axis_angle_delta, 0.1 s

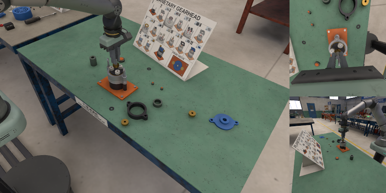R 520 -229 974, 0 0 -100, -100 1 0, 13. Base. Camera 13 -798 1509, 55 44 -71, 64 -77 3

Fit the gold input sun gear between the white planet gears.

position: 0.0 0.0 -0.6; gripper: 0.0
base: 0.0 0.0 0.0
